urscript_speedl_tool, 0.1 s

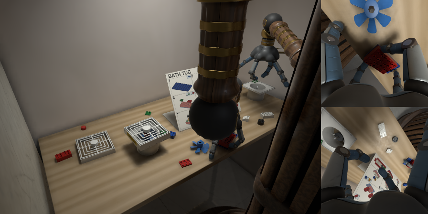R 519 463 1058, 0 100 0, -84 0 -54, 42, tips 0 -31 163, 146 0 157, 0 31 163, -146 0 157. L 277 652 769, 1 100 0, -79 0 62, 56, tips 0 37 170, 116 0 177, 1 -39 171, -121 0 175. Base. Camera 1432, -1 51 86, 100 2 0

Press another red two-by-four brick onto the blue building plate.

speedl(in_tool([0.000, 0.000, 0.000, 0.00, 0.00, 0.00]), a=5) # right
rq_move(200) # right
set_thumb([0.000, 0.000, 0.000]) # right
set_index([0.000, 0.000, 0.000]) # right
set_middle([0.000, 0.000, 0.000]) # right
set_ring([0.000, 0.000, 0.000]) # right
speedl(in_tool([-0.001, 0.005, 0.033, 0.00, 0.00, 0.00]), a=5) # left
rq_move(201) # left
set_thumb([0.000, 0.008, 0.011]) # left
set_index([0.000, 0.000, 0.000]) # left
set_middle([0.000, 0.000, 0.000]) # left
set_ring([0.021, 0.000, 0.014]) # left
set_base([0.000, 0.000, 0.00])
